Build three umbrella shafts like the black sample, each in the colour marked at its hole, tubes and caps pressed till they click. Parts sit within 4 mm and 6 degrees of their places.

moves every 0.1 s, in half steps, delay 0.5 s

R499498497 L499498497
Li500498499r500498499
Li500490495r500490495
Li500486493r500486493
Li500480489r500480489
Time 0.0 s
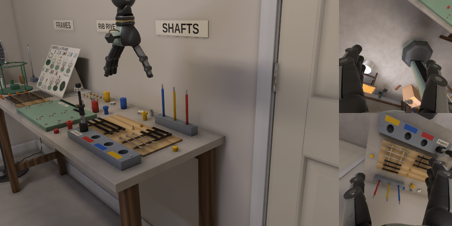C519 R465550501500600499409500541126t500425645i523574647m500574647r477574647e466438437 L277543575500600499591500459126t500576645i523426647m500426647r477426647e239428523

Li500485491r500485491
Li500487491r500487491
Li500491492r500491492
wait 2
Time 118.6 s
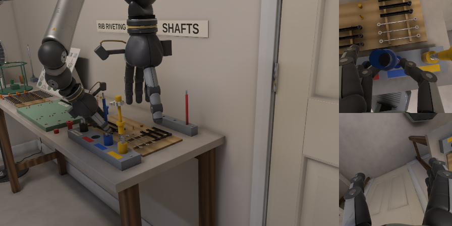C519 R486550406499600499467500594126t500425645i523574647m500574647r477574647e440437362 L442596494545583532550506413013t500517645i523422645m500486646r477422645e425480517

L497434501t500499500i500488491r500490493
L497418501r500492494e492432510
L497412501i500497497e487414502
L497412501r500496497e479396493
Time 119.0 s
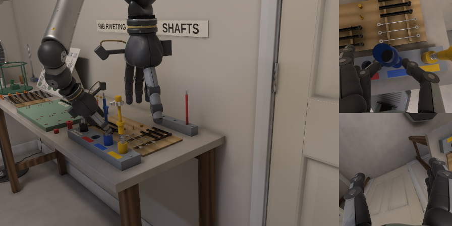C519 R486550406499600499467500594126t500425645i523574647m500574647r477574647e440437362 L442594494545584531550506413024t500522645i523410639m500481646r477411639e425479517

L496414500i500499499r500497498e474406497
L495418502t500502500i500499499m500498500r500497498e471418507
L495432518t500506500m500494500e473432524
L491454536499502502500t500507500m500493500e476454546
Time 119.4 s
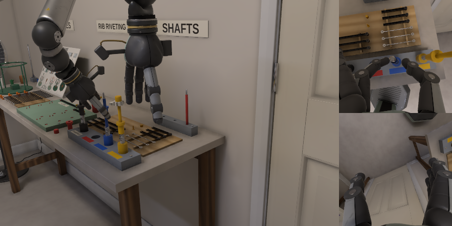C519 R486550406499600499467500594126t500425645i523574647m500574647r477574647e440437362 L442580494545584531549506413024t500522645i523399631m500480646r477402632e425469519

L484470566497504505500e474468579
L479484591499504506500
L475496603497506505500
L474502604497506505500
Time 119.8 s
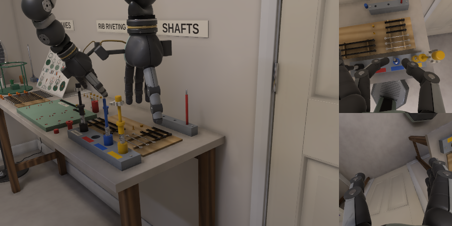C519 R486550406499600499467500594126t500425645i523574647m500574647r477574647e440437362 L441561496545583531550506413027t500523645i523398629m500478647r477397629e418445520

L474508604496506507500
L475512603498506508500e427512631
L475516603498508508500e413520628
L478518602496508507500e397526623
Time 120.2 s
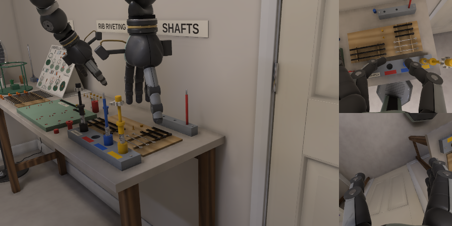C519 R486550406499600499467500594126t500425645i523574647m500574647r477574647e440437362 L438557513543586528546506411037t500528645i523398629m500473647r477397629e411440541

L478522602496508507500e383548625
L477524599496508507500e372578619
L476528597497508510500e366600604
L476532601497508510500e360604582
